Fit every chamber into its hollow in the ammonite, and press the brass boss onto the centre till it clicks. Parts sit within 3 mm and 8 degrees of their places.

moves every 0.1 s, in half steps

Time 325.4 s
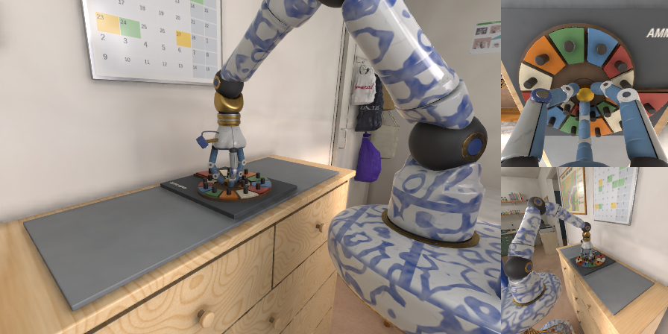C515 R485554415499600500468499595024t500482647i517510647m482511646e532453360

R500494500t500499500i501500500m499501500
R501492502t500498500i502501500m499501500
R501488502t500503499i497499499m502498499
R499482503t500508497i490495496m509494497
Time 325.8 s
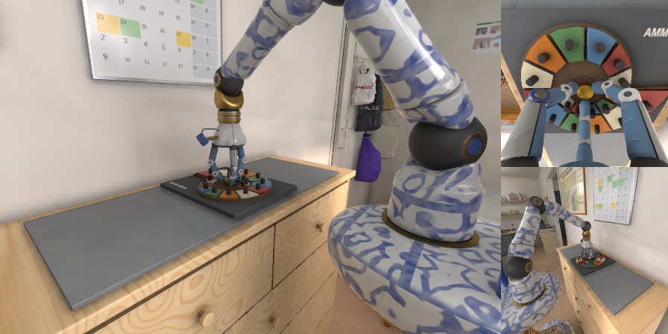C515 R485552416499600500468499595025t500482647i518510646m481511646e533453360

R498478501t500513494i484491492m515491493
R500482500t500512494i485491491m515492492
R500490500t500499503i502501503m498501503
Rt500496505i505503506m495503506
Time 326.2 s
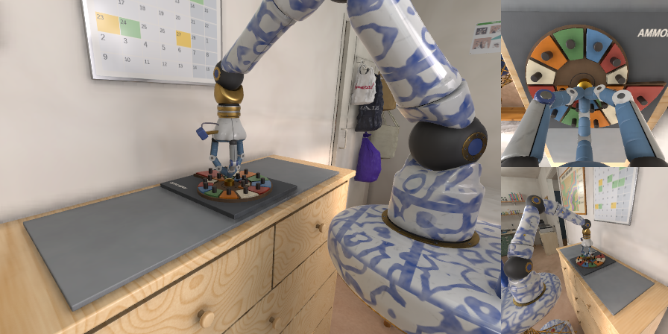C515 R485549416499600500468499595004t500490644i508505643m491505643e534452360

Rt500497504m496503505
Rt500503501i500500502m501499502
Rt500505500i497498500m504498500
Rt500505500i496497500m504497500
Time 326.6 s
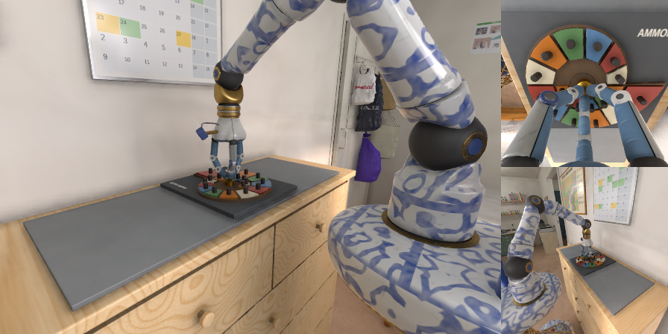C515 R485549416499600500468499595007t500490647i510506647m489506647e534452360

R500502500t500501500i499500500m501499500
R500504500t500491500i506503500m495503500
R501504502t500485500i511506500m490506500
Rt500484500i513507500m488507500
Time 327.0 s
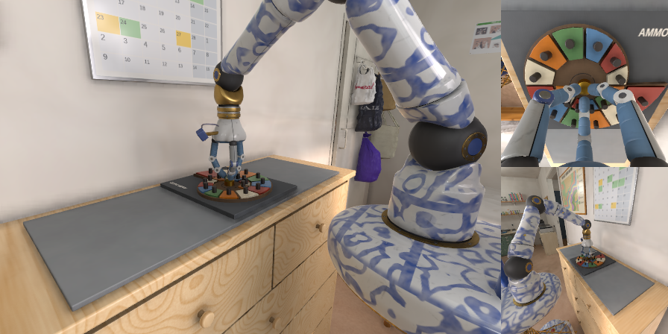C515 R485550416499600500468499595019t500482647i515508646m485508647e534452360

R500498500
R500496500i505503500
R500494500
hold
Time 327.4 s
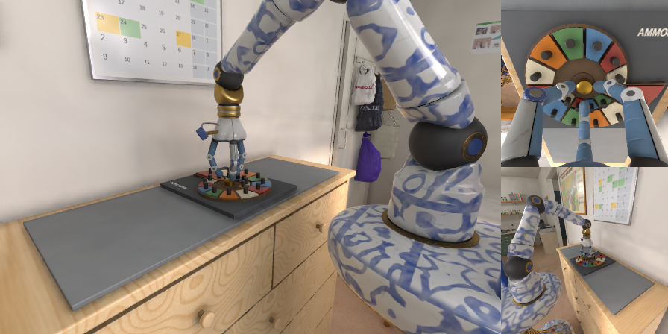C515 R485549416499600500468499595034t500475647i522512646m478512647e534452360

R500500500
R500504500
R500506500
R500506500
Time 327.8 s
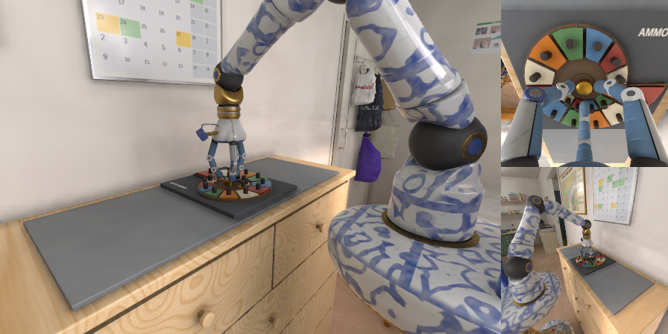C515 R485550416499600500468499595035t500475647i522512646m478512647e534452360

R500506500
R500508500
R500510500
R500510500
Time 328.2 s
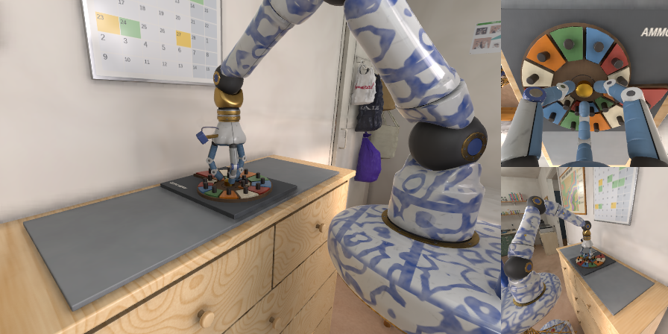C515 R485552416499600500468499595035t500475647i522512646m478512647e533452361

R500512500t500502500i499500500m501499500
R500512500t500506500i496498500m505497500
R500510500
Rt500506500i496498500m505497500
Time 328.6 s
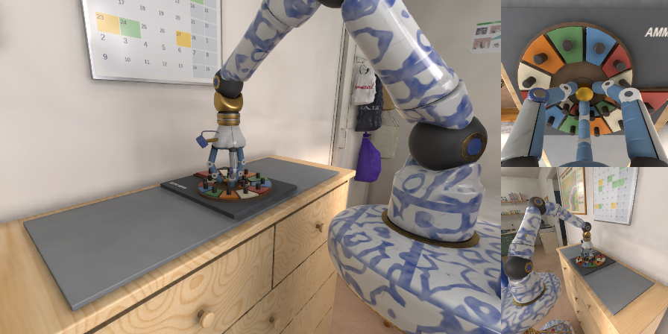C515 R485554416499600500468499595027t500479647i519511647m481510647e532453361

Rt500501500i496498500m501500500
Ri496498500
Rt500504498i498499499m504498498
Rt500509496i493496496m510494495
Rt500511496i490494495m513492494
Ri490494495
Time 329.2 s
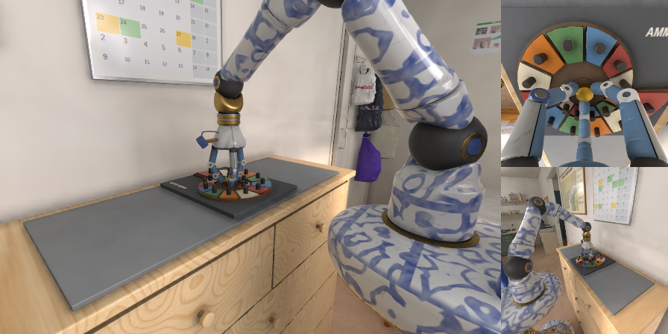C515 R485554416499600500468499595023t500481647i517510646m483510647e532453361

hold
R500498500
hold
R500496500
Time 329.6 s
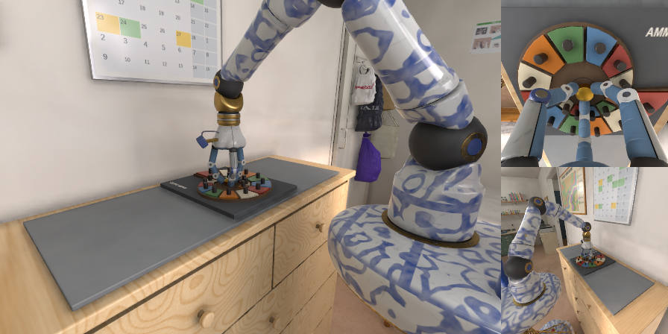C515 R485554416499600500468499595023t500481647i517510646m483510647e532453361

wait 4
R501498502
hold
hold
R500498500
hold
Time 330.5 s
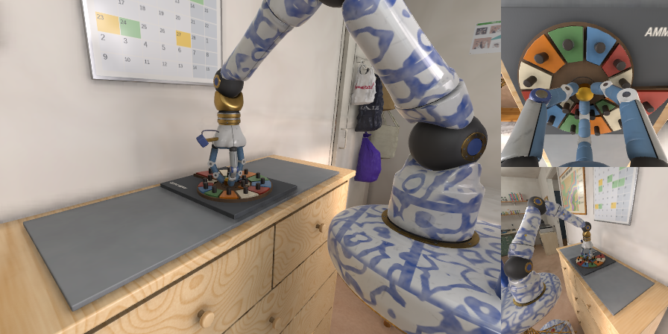C515 R485554416499600500468499595023t500481647i517510646m483510647e533453361

hold
hold
R500498500
hold
hold
R500498500i490495495m510492495
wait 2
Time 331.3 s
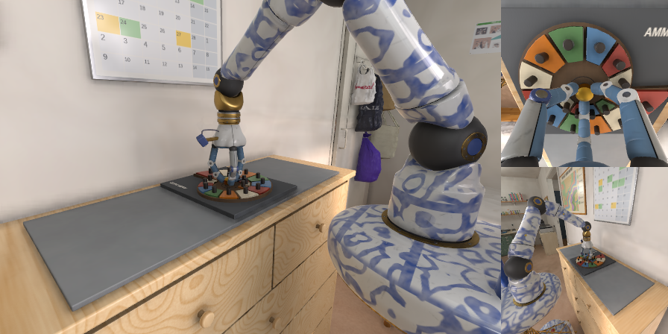C515 R485553416499600500468499595023t500481647i516510646m482509647e533453361

hold
R500496500
R500492500
R500488500
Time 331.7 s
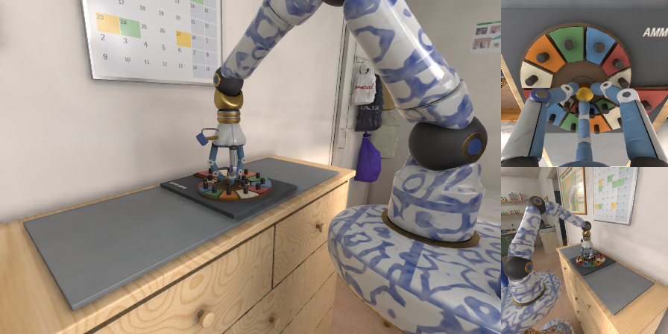C515 R485552416499600500468499595023t500481647i516510646m482509647e533453361

R500488500
R500490500
R500494500
R500496500
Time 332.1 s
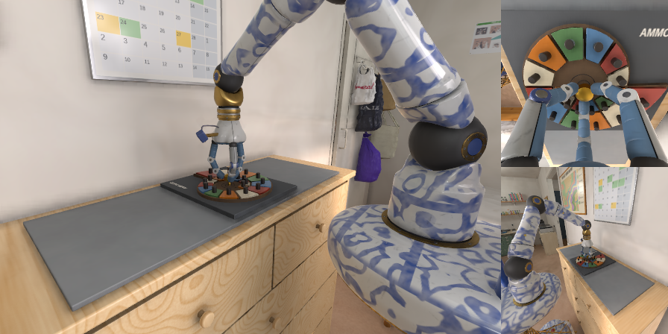C515 R485551416499600500468499595023t500481647i516510646m482509647e534452361

Rt500511495i489493494m513492493
Rt500512495i488492494m515491493
Rt500513494i487491493m516491492
hold
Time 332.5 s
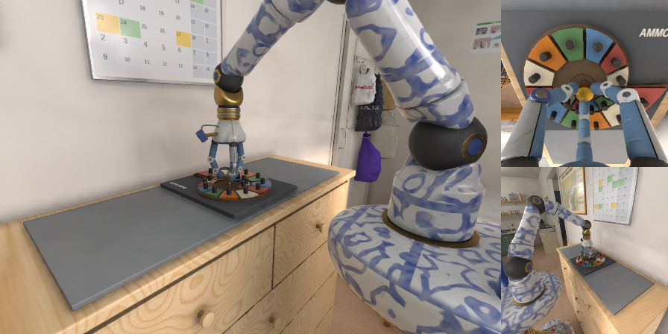C515 R485551416499600500468499595023t500481647i517510646m483510647e534452361

hold
R501502502i486492493m515490492
R500506500501500497500
R500510500499500496500
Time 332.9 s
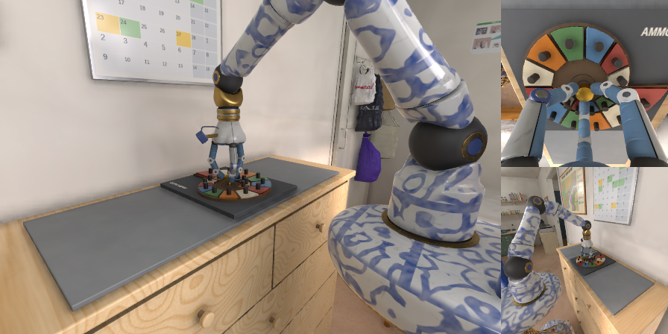C515 R485552416500600500468500595022t500481647i516510646m483510647e533452361

R500510500
R501510502
R500510500
R500510500
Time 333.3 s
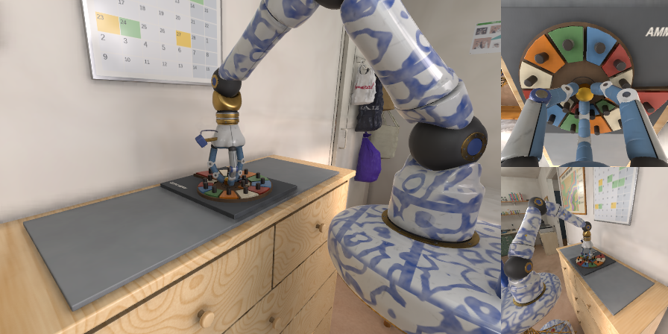C515 R485553416501600500468500595022t500481647i516510646m483510647e532454361

R500506500
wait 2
Rt500509496i490494495m511493495
R500498500t500503499i497498499m503498499
Rt500499500i501500500m499500500
R500496500t500499500i501501500m499501500
R501492502t500498500i502501500m499501500
